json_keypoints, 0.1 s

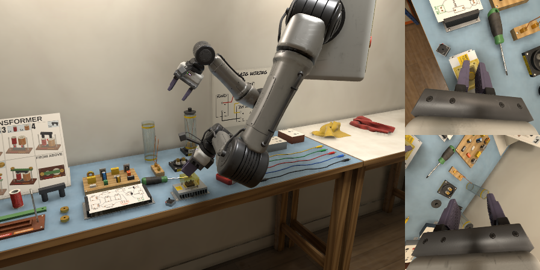R 523 41 1175, 55 18 -82, 79 22 58, 53. L 438 147 916, 63 21 -74, 33 -95 0, 15. Base. Camera -58 1043 1398, 41 -85 -32, -90 -43 -2
{"right": {"points": [457.7, 19.6, 1273.3, 494.7, 32.9, 1154.2, 552.2, 49.3, 1196.4]}, "left": {"points": [361.7, 121.2, 1005.0, 443.3, 130.6, 915.8, 432.0, 163.4, 915.6]}, "base": [0.0, 0.0, 0.000]}

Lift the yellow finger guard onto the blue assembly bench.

{"right": {"points": [457.7, 19.9, 1273.4, 494.7, 33.2, 1154.3, 552.2, 49.6, 1196.5]}, "left": {"points": [372.8, 126.2, 1027.8, 452.0, 142.7, 938.5, 445.4, 161.6, 938.5]}, "base": [0.0, -0.1, 0.001]}
